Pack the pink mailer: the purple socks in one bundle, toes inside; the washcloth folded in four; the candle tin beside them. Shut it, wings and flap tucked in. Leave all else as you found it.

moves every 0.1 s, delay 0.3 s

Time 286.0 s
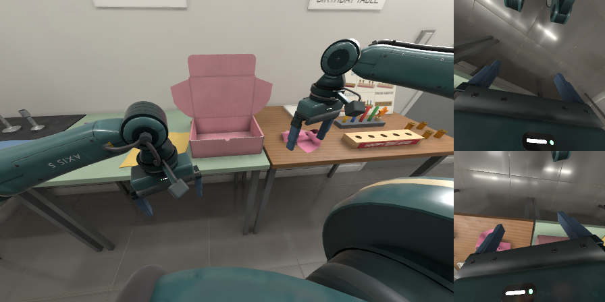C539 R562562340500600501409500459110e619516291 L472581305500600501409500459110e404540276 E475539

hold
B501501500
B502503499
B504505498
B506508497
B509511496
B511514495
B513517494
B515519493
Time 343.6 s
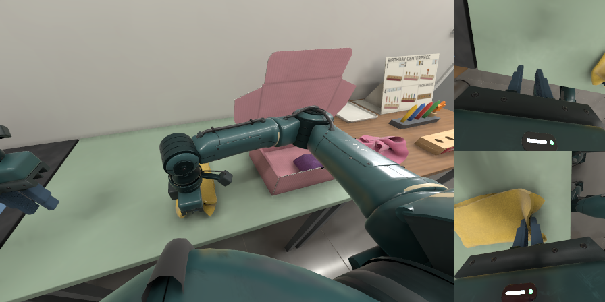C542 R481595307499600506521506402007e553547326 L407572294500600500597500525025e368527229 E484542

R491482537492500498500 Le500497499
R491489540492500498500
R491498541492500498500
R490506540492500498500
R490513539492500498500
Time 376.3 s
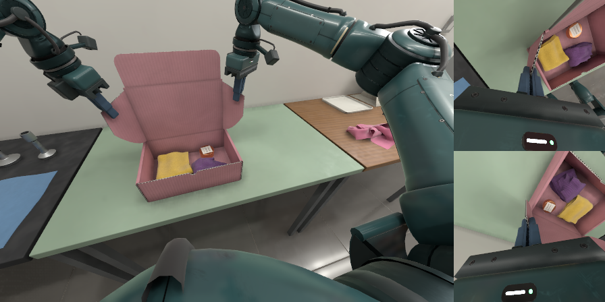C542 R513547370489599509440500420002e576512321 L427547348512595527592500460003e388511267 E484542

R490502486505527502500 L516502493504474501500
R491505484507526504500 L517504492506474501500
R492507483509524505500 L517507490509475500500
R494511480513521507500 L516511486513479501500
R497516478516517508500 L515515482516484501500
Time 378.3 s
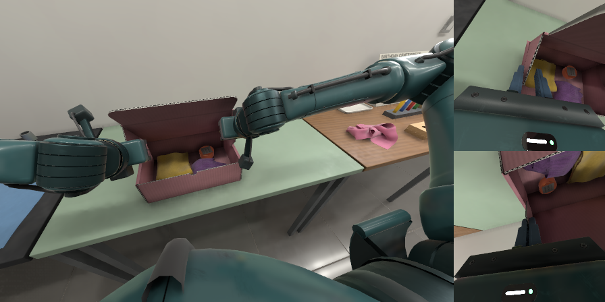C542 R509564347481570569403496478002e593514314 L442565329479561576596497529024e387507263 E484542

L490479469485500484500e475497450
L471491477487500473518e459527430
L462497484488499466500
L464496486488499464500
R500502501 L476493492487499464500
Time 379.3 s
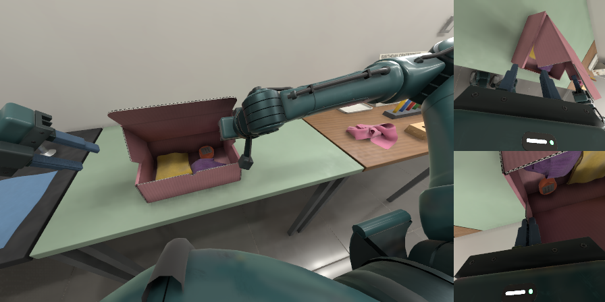C542 R509565346482570569403496478002e593514314 L427554314543579544568440541046e369523225 E484542

L507480505487499462500
L511478507487499463500
L518474509487499463500e500505512
L523471511488498463500e501503515
L525476512490499470500e501504515
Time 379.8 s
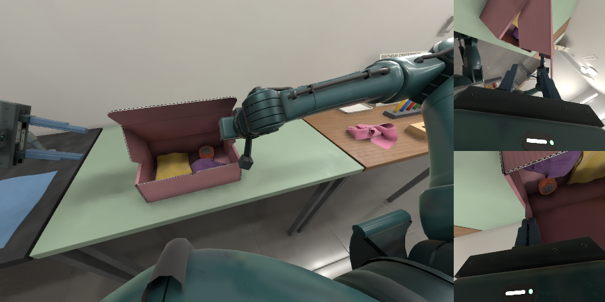C542 R509565346482570569403496478002e593514314 L430544316585543529519422560046e368528225 E484542

L526484511493499480500
L528492510497500490500
L528497508499500496500
L519500506
L508500502500500500460
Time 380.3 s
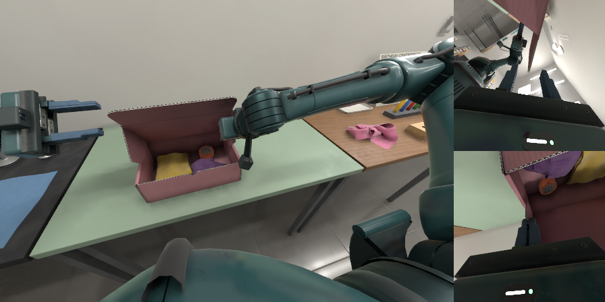C542 R509565346482570569403496478002e593514314 L442533321596501526481435574046e369531233 E484542

L501500501500500500460
L499500500500500500460
L499500500500500500465
hold
hold
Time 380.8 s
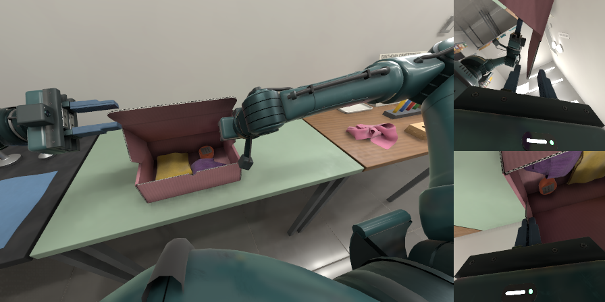C542 R509565346482570569403496478002e593514314 L449533323597500526480436574031e369531238 E484542

hold
hold
hold
hold
R501501501499500499522
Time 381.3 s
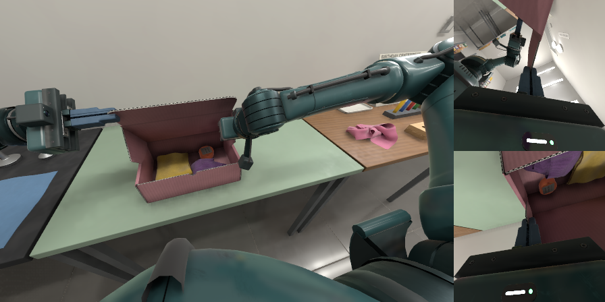C542 R509565346482570569403496478002e593514314 L448533323597500526480436574002e369531238 E484542

R502501502
R501501502
R501497498499500500512
R504483485
R511470474
R525476482
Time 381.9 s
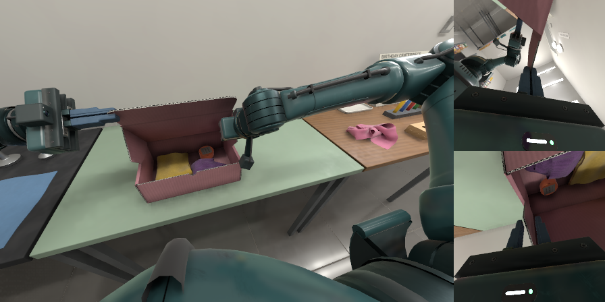C542 R509565346482571568403497478028e593514314 L449533323597500526480436574002e369531237 E484542

R537489500
R540496512
R535495516499501499493e533514475
R523493523492500497500e515503486
R511492529484499495500e496492500 L501501500501500501500
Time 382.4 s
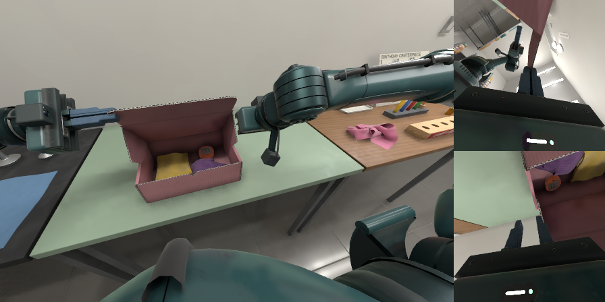C542 R521556340482571568403496477029e604513306 L448533323597500526480436574002e369531237 E484542

R500489534480499494493e480486514 L501505497510500503500
R495487536480499493500e469483521 L502509493520500506500
R493487537480499493495 L503512491525500507500
R491488535480499493500 L503514491526500508500
R478492521480499493497 L502516491527500508500
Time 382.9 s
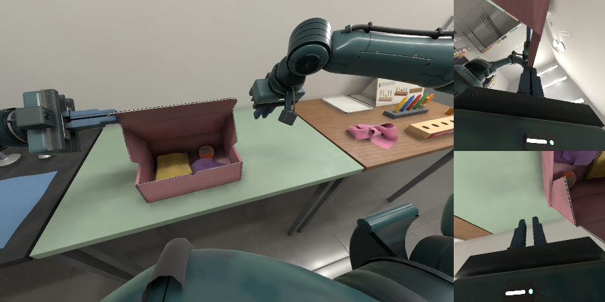C542 R529551354486586550403497477014e609513302 L449534322597500526482428567002e369531237 E484542

R464497506480498494500 L502516492528500508500
R454503495481498494497 L501517492529500508500
R451509491482499494500 L502518493529500508500
R449512489489500496500e444500510 L501519494529500509500e500506496
R449513488 L501520495530500509500e500506497
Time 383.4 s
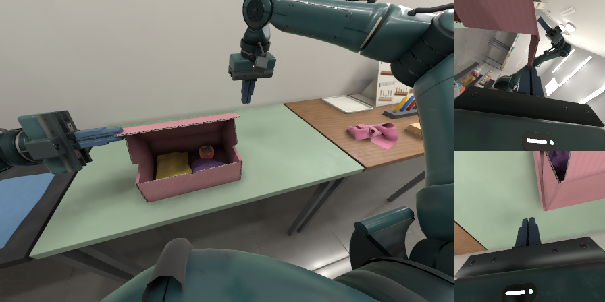C542 R517547365495599514403499474000e584507316 L450542317597500526493404527002e368536233 E484542

R452514487 L501520497531500509500
R453516487 L501522498531500509500
R458517489 L500522500531500509500
R465517489 L500522501531500509500
R476517490 L500522502532500509500
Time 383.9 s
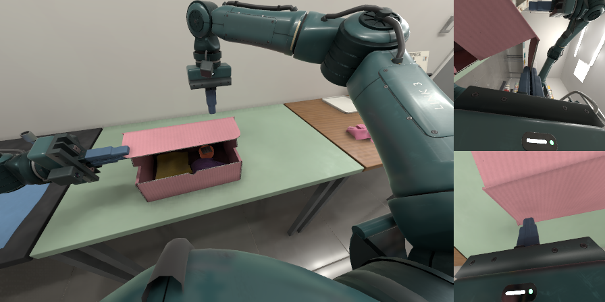C542 R491554359500600500404500474000e557507322 L451552314597500526507404475002e368540231 E484542

R484516492 L499522503533500509500
R493516494e496503501 L499521505533500510500
R498515495 L498521507533500510500
R502514497 L498520508534500510500e503511508
R502514497 L498518508532500509500
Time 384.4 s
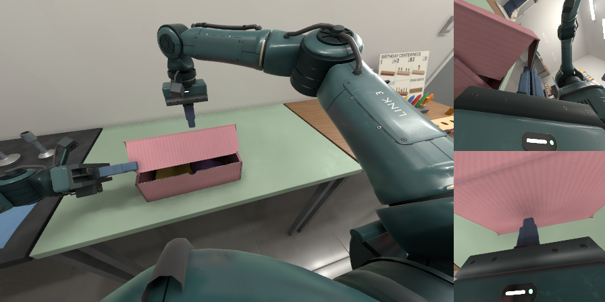C542 R476562355500600500403500474000e544512322 L450564315597500526520435427002e369547232 E484542

R501511497 L498512506523500507500
R500507498 L499508503514500504500
R501506498 L500505501510500503500
R501506498 L501506500510500503500
R501506497 L501507500509500502500
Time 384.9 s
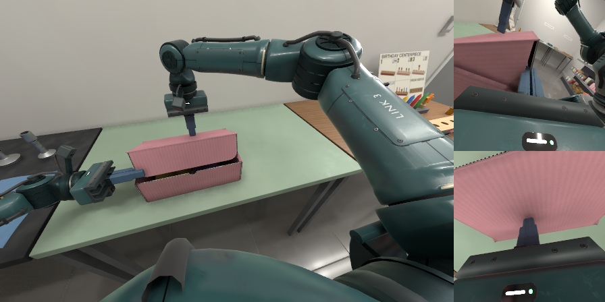C542 R477569353500600500403500474000e546513323 L449573319596500526526480406002e371553236 E484542

R500506497 L500507499507500501500
R500506497 L501507498503500500500
R501506498 L502506497
R501505498
hold
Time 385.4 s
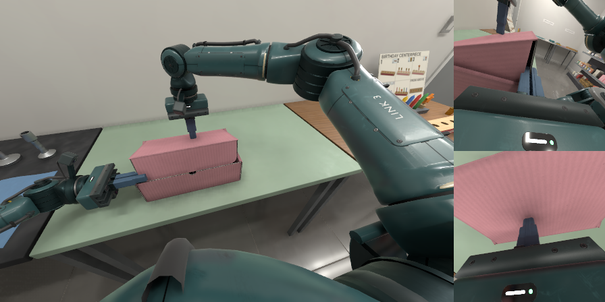C542 R477571352499600500403500474000e546514323 L450577318597500526526491404003e371555236 E484542

L501503499500500500500
hold
L501503499500500500510
L501502497
L501501496
L501501498
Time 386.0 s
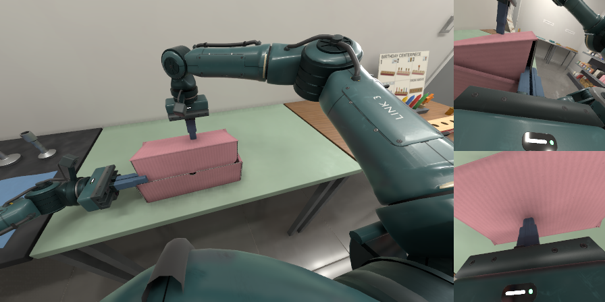C542 R477571352499600500403499474000e547515324 L450577318597500526526491404003e371556236 E484542

L497501497
L479500492
R500504499 L459497488
R501510498 L451486486
R501518496 L454476486
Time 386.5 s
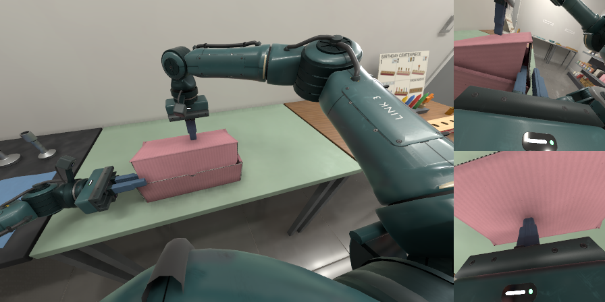C542 R477571352499600500403499474000e547515324 L449577316597500526526492404013e371555234 E484542

R502522495 L455470487
R501520497 L459472489
R501516498 L474482493
R501512499e499502501 L491493497500500500500
hold
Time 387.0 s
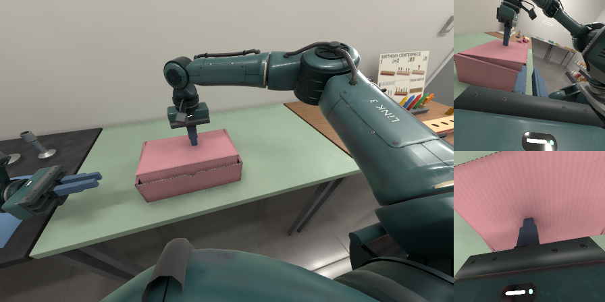C542 R477577350500600500403500474000e548517324 L424567309596500527526491404013e368548223 E484542

R500503499
hold
hold
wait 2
L500500501
hold
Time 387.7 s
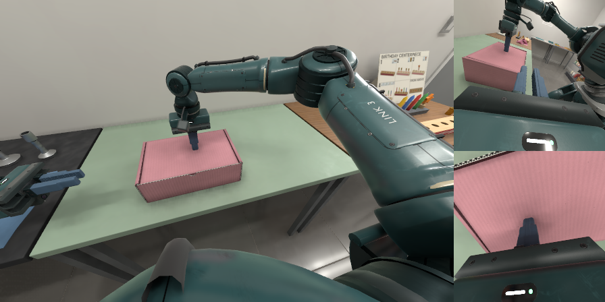C542 R477581350499600501403500474000e548518325 L420564308596500527526491404013e368546220 E484542

L500500501
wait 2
R504482499499499499540 L500489500500500500540
R510462499499499499540 L499478500500500500540
R522455499500500500540 L497475499500500500540
R535463498500500500540e534480495 L494479498500500500540
R542468499500500500540e540482494 L493482498500500500535e499492497
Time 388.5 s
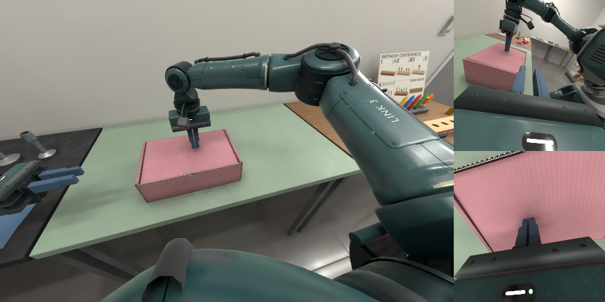C542 R479576350500600500404500473007e548517324 L420561308596500526526491404021e368545220 E484542

R543468498499500500540e541485492 L493482498
R544468497499501500532e539488491 L492482499
R541471497e535490490 L493484499
R526482499 L496490499
R509493500
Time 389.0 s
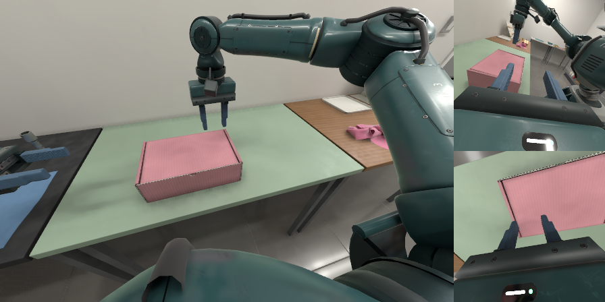C542 R498557348500600500404500473052e565507321 L417550308596500526526491404066e368542218 E484542

R500500500
hold
hold
hold
L500500500
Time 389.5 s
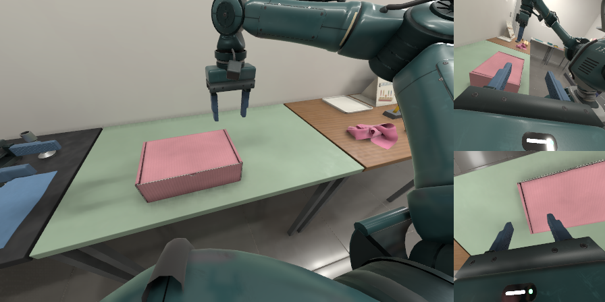C542 R507550347500600500403500474070e575505318 L415546307596500526526491404070e368541217 E484542

R499501500
hold
hold
hold
hold
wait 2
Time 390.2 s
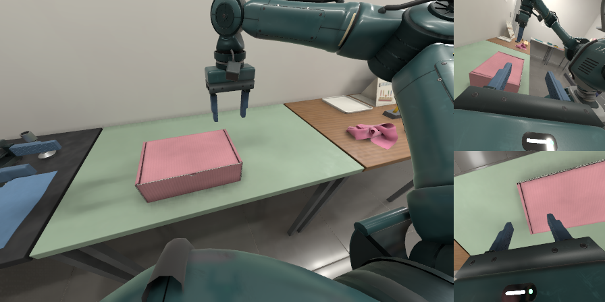C542 R506551347500600500403500474070e575505318 L415546307596500526526491404070e368541218 E484542

hold
hold
hold
hold
hold
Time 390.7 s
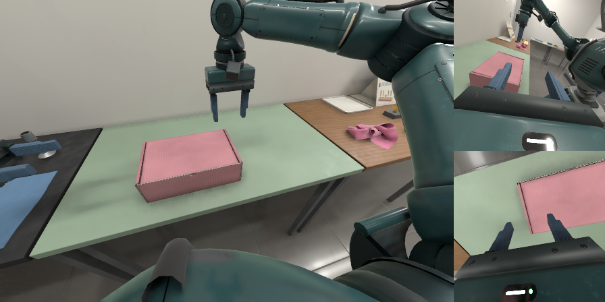C542 R506551347500600500403500474070e575505318 L415546307596500526526491404070e368541217 E484542

done
